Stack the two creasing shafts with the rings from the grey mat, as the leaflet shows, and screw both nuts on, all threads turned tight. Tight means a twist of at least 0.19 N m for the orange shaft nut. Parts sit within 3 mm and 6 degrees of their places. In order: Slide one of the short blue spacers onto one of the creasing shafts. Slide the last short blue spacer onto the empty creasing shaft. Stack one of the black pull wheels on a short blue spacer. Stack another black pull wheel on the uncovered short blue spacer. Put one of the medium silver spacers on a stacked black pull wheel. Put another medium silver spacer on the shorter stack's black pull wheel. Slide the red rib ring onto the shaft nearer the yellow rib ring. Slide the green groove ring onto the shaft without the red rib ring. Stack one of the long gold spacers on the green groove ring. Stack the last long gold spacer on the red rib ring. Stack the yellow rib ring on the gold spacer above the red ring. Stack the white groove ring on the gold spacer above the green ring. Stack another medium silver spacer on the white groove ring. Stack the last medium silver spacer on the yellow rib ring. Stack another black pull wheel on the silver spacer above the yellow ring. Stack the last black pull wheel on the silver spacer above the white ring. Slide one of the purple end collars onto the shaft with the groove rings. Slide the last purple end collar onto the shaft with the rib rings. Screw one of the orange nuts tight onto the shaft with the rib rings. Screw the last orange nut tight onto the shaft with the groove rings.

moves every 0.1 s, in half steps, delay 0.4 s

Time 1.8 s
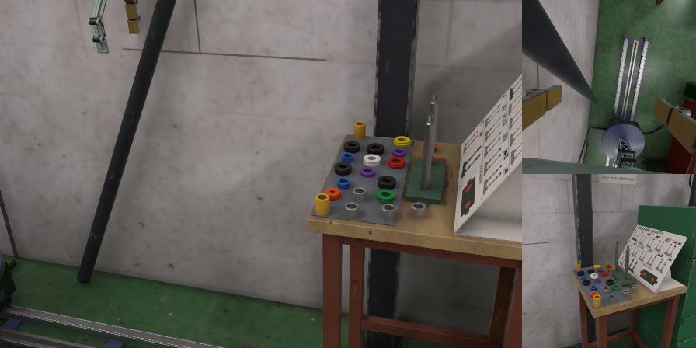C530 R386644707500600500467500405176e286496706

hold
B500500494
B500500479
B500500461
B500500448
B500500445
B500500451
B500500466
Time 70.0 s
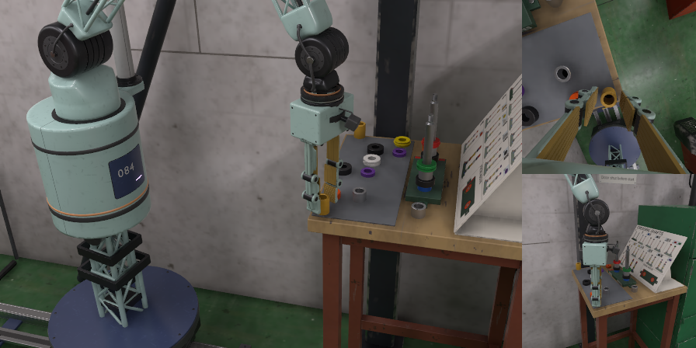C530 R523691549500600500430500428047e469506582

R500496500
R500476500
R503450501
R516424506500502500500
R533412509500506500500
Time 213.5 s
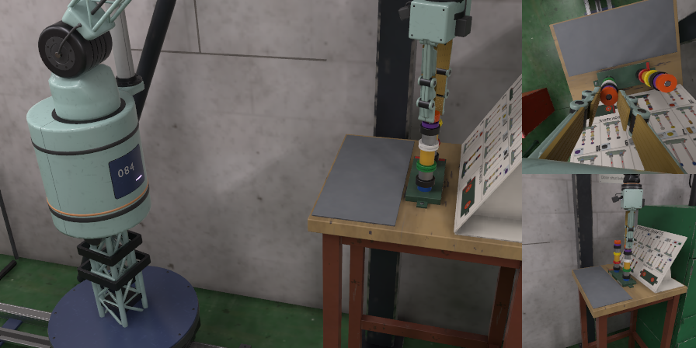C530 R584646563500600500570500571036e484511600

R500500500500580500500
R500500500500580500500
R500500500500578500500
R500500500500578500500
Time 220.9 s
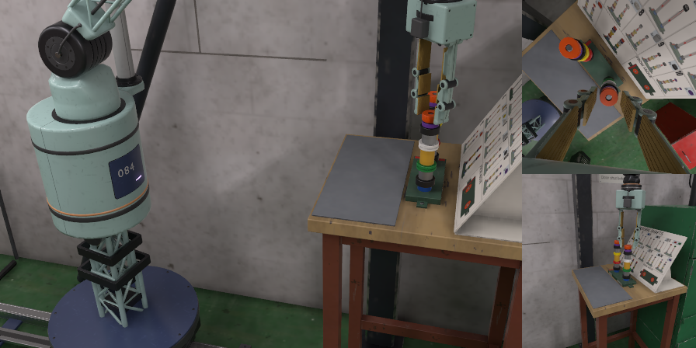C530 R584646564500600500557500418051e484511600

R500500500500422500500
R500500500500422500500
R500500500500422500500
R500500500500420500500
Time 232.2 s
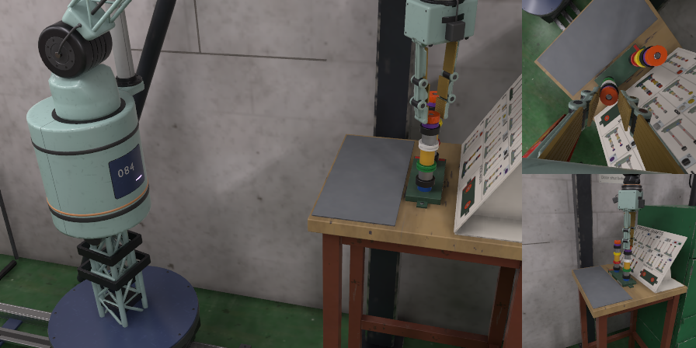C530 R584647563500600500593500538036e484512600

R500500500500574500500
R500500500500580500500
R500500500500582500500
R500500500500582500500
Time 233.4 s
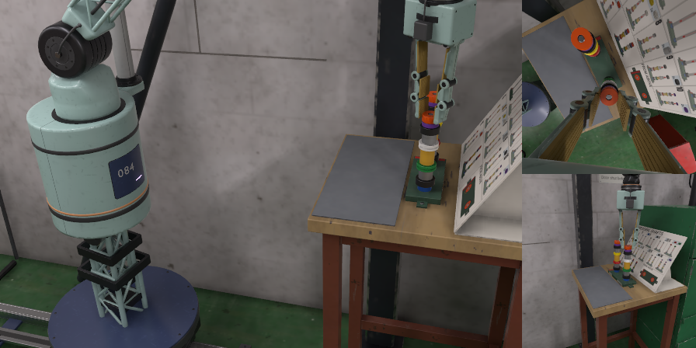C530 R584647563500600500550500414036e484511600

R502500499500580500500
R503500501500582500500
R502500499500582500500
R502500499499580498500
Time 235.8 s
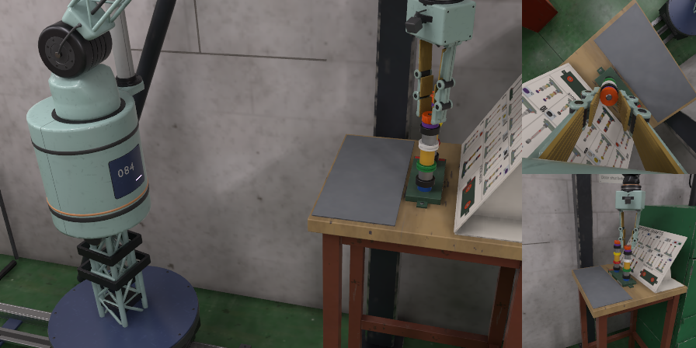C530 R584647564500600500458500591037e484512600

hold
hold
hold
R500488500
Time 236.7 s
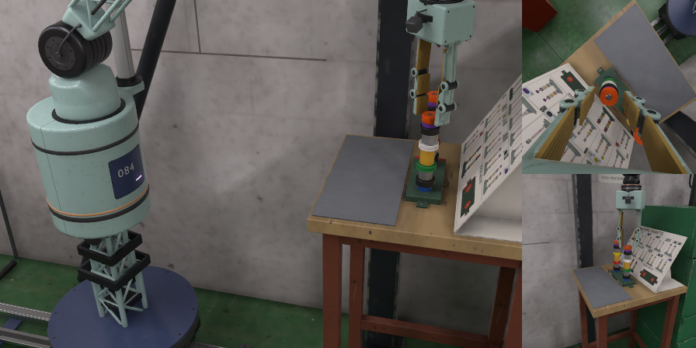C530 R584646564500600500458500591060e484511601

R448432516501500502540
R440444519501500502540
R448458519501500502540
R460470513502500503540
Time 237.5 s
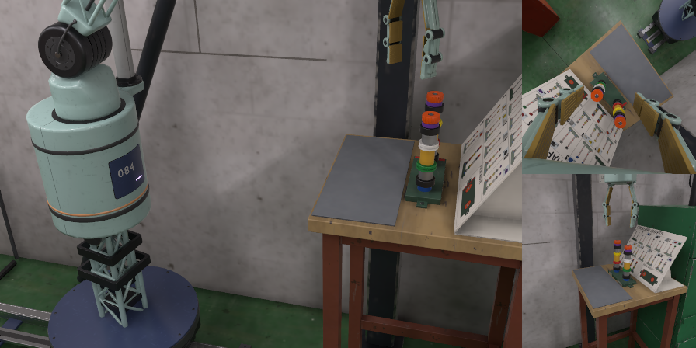C530 R570618569502600499458501591119e464492608

R501502502
R499498498500500500500
hold
R500500500
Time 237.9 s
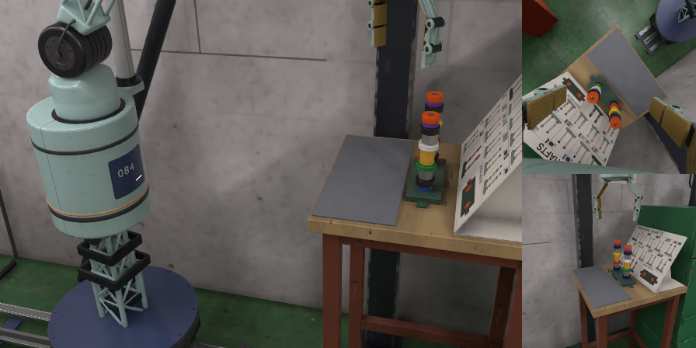C530 R568617569500600500458500591175e463492608

hold
hold
hold
hold
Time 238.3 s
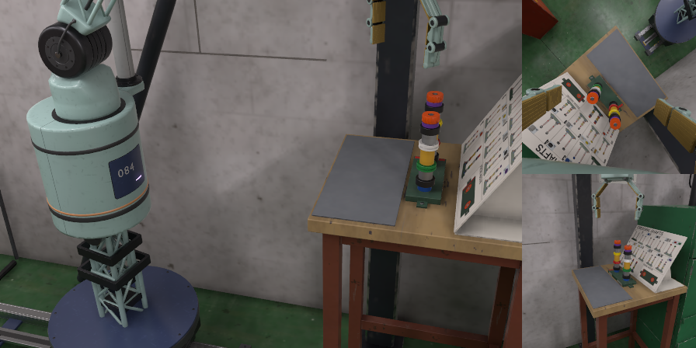C530 R568617569500600500458500591176e463492608

hold
hold
hold
hold
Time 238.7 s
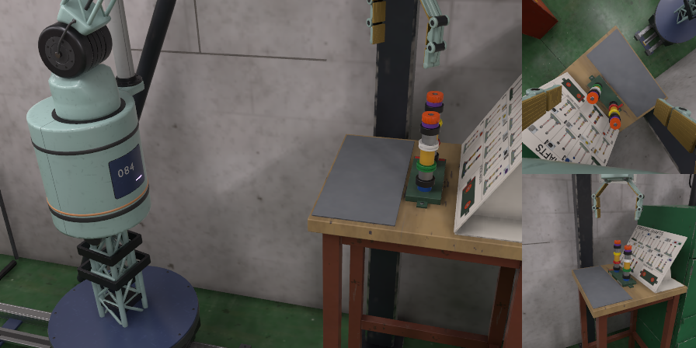C530 R568617569500600500458500591176e463492608

hold
hold
hold
hold
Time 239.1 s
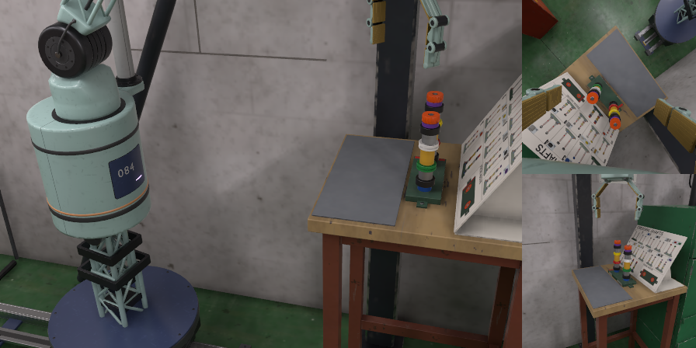C530 R568617569500600500458500591176e463492608

done
